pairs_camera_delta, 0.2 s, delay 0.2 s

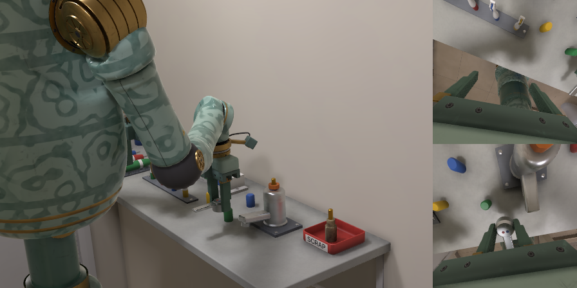R 9 136 1529, 7 94 32, 55 23 -80, 36. L -180 52 1641, 6 95 31, 68 18 -71, 110. Base. Camera 669, -7 -95 -31

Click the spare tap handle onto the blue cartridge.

R: position x=+43 y=-68 z=-20 rotation rx=-0.2 ry=+0.1 rz=+0.1 grip=-10 | L: position x=+0 y=+0 z=+0 | base forward=+0 left=+0 turn_left=+0.0
